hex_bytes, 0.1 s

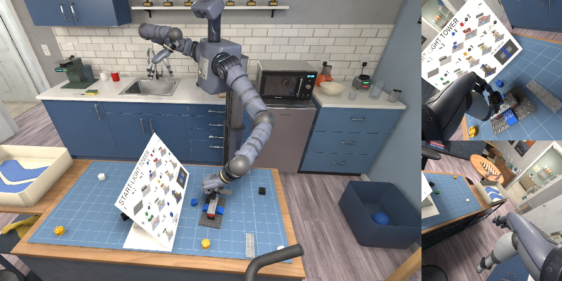R -272 372 1148, 0 100 0, -91 0 -41, 96, tips 15 -12 123, 21 106 124, 4 106 125, -13 107 122, -28 104 102. L 2 700 607, 0 100 1, 96 1 -28, 14, tips 15 -27 124, 16 -66 125, 6 -45 63, -10 -43 56, -22 -42 51. Base. Camera 819, 0 57 82, 100 1 0

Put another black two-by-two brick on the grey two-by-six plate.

8008008008008008000008008008008008008008008008008008008008008008007E08057FC8007FE7DFFFF800800800800800800800800800800800800800800800800800800
